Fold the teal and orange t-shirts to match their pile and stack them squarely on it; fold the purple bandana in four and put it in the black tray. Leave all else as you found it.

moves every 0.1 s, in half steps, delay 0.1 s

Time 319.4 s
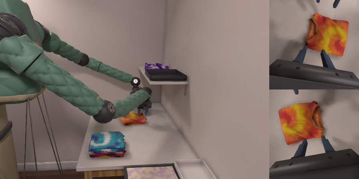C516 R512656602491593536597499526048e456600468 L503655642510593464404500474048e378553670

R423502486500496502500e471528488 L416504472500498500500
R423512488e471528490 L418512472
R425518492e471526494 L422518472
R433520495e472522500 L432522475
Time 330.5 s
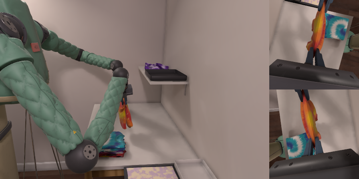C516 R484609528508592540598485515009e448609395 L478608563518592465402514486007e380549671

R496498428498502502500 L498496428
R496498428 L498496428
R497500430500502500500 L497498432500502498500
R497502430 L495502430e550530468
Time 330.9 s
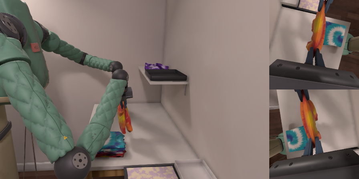C516 R483609513508592539598486514009e443607381 L478608547518592464402514487007e389556665

R495504440 L493504438
R494504450 L494504450
R493504460 L495504462
R496502474e487498483 L496502474
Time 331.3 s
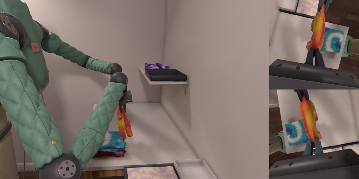C516 R483610502508592539598486514009e439605370 L478610536518592464402515487007e396561660

R497502486 L495500486
R498500494
L498498498
hold
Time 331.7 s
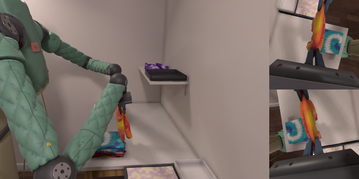C516 R483611500508592539598486514009e437605369 L477610535518592464402515487007e397562659

hold
R498496498
hold
R496498500 L498498498
hold
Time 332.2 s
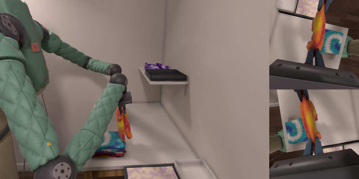C516 R483611500508592539598486514009e437605369 L477610535518592464402515487007e397562659

hold
hold
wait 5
L498498498
R498504498 L498504500
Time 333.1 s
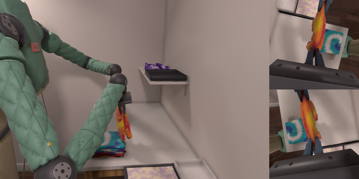C516 R482611501508592539598486514009e437605369 L477611535518592464402515487007e397562659

R498512500 L496512500
R496520500500502500500 L494520498
R492524501 L492526499
R488528499 L490528499
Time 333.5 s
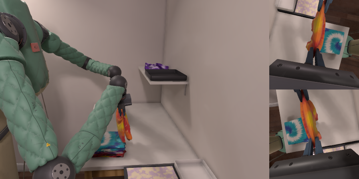C516 R482615501508592539598486513009e435606369 L477615535518592464402514487007e395564659

R484532497 L486530499502502500500
R473530494 L476528496
R465524493 L465526493
R463524491 L463524493500500500500e486508503
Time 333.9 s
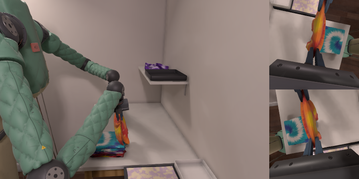C516 R477622501508592539598486513009e431608366 L472622535518592465402515488007e392567659

R463526493 L461524493e488506503
R465524493 L463524493
R463524493 L465524493
R465524493 L465524493
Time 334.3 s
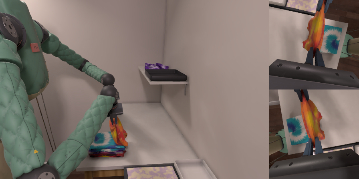C516 R469628499508592539598486513009e425610363 L464628534518592465402514488007e388568659

R465526493 L463526493
R465526493e467510493 L465526493
R465526493e467510493 L465526493
R465528493e473506490 L467526493
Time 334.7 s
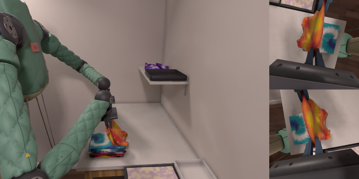C516 R462634498508592539598486513009e418611361 L457634533518592465402514488007e383571660

R467528493 L467528494
R469528492 L467528494
R469528492 L469528492
R467530493 L467530493
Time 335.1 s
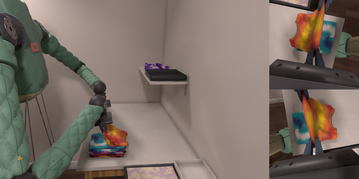C516 R455641497508592539598486513009e412612358 L450640532518592465402514488007e379573659

R467528494 L467528494
R467528494 L469528494e490508499
R469528494 L469528494
R469530492 L467530494
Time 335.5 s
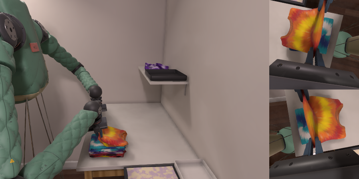C516 R449647496508592539598486513009e406613356 L444647531518592465402514488007e375576659

R469528492 L467530494
R473522494 L473522494
R476520496 L477518494
R482514495 L482514495
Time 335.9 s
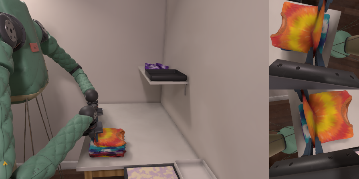C516 R443653495508592539598486513009e401613354 L438653530518592465402514488007e371578658

R486510495 L486510497
hold
hold
hold
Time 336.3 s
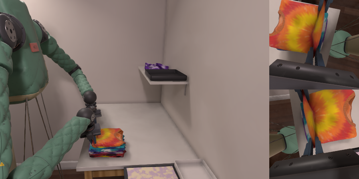C516 R441655495508592539598486513009e400613354 L436655529518592465402514488007e370579658

L498498498
hold
R498500498
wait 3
R500500498500502500517 L498500498500500500518
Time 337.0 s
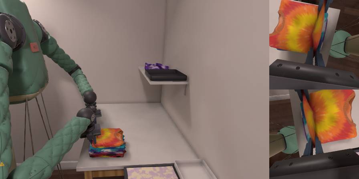C516 R441655495508592539598486513009e400613354 L436655529518592465402514488007e370579658

hold
R496500498 L496498498
R492496499 L492496497
R488494497 L488494497
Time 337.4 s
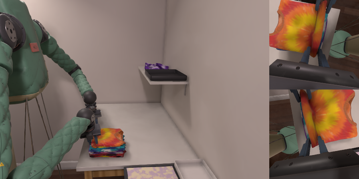C516 R441655495508592539598486512026e400614354 L436655529518592465402514488025e370579658

R486492495 L486492497
R482492495 L484492497
R480492496 L480494496e486506499
R476494496 L473494494e478510498
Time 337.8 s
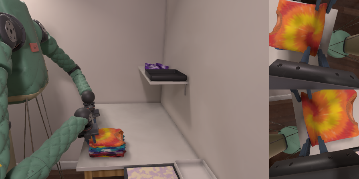C516 R437654494508592539598486512026e398613353 L432654529518592465402514488025e367579658

R472492496 L471492494e476510498
R472488496 L472488496e482504499
R474482496 L474482496
R480472496 L480472496
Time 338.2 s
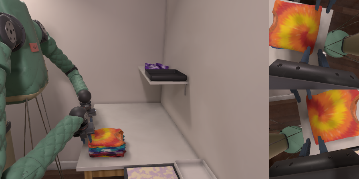C516 R431652494508592539598486512026e395613351 L426651528518592465402514488025e362580659

R486464497 L488464495
R492452497 L494452496
R498450498 L496450498
R500466498 L496464498
